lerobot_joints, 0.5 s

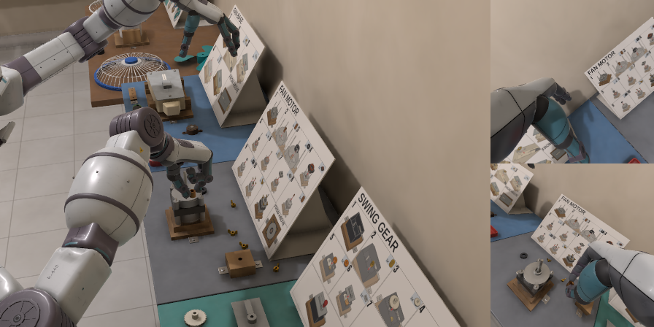R joints 117 51 -65 126 71 -78 48, 661 -73 176, 1 10 -99, 89 45 5, 1, tips 21 43 153, 24 75 155, 9 55 83. L joints 119 66 -47 108 75 -97 34, 710 397 320, 0 0 -100, -100 0 0, 119, tips 22 14 152, 30 -130 154, 6 -130 154. Torso joints 291. Camera 737 -1275 1004, 3 84 -54, 100 -5 -2
{"right_j1.pos": 117.4, "right_j2.pos": 50.7, "right_j3.pos": -64.7, "right_j4.pos": 125.7, "right_j5.pos": 70.7, "right_j6.pos": -77.5, "right_j7.pos": 48.2, "right_grip.pos": 1, "right_thumb_x.pos": 21.4, "right_thumb_y.pos": 43.1, "right_thumb_z.pos": 152.9, "right_index_x.pos": 24.3, "right_index_y.pos": 74.5, "right_index_z.pos": 154.8, "right_middle_x.pos": 8.7, "right_middle_y.pos": 54.8, "right_middle_z.pos": 83.3, "left_j1.pos": 119.2, "left_j2.pos": 66.1, "left_j3.pos": -46.8, "left_j4.pos": 107.9, "left_j5.pos": 75.2, "left_j6.pos": -97.1, "left_j7.pos": 34.5, "left_grip.pos": 100, "left_thumb_x.pos": 21.5, "left_thumb_y.pos": 13.7, "left_thumb_z.pos": 151.9, "left_index_x.pos": 29.9, "left_index_y.pos": -129.6, "left_index_z.pos": 153.6, "left_middle_x.pos": 5.8, "left_middle_y.pos": -130.1, "left_middle_z.pos": 154.5, "t1.pos": 290.5}

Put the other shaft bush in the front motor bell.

{"right_j1.pos": 120.8, "right_j2.pos": 40.9, "right_j3.pos": -64.7, "right_j4.pos": 124.1, "right_j5.pos": 71.0, "right_j6.pos": -81.2, "right_j7.pos": 52.2, "right_grip.pos": 0, "right_thumb_x.pos": 22.2, "right_thumb_y.pos": 47.3, "right_thumb_z.pos": 151.9, "right_index_x.pos": 24.8, "right_index_y.pos": 70.9, "right_index_z.pos": 153.9, "right_middle_x.pos": 8.7, "right_middle_y.pos": 54.3, "right_middle_z.pos": 83.5, "left_j1.pos": 119.2, "left_j2.pos": 66.1, "left_j3.pos": -46.7, "left_j4.pos": 108.0, "left_j5.pos": 75.2, "left_j6.pos": -97.2, "left_j7.pos": 34.6, "left_grip.pos": 100, "left_thumb_x.pos": 21.5, "left_thumb_y.pos": 13.7, "left_thumb_z.pos": 151.9, "left_index_x.pos": 29.9, "left_index_y.pos": -129.6, "left_index_z.pos": 153.6, "left_middle_x.pos": 5.8, "left_middle_y.pos": -130.1, "left_middle_z.pos": 154.5, "t1.pos": 290.8}
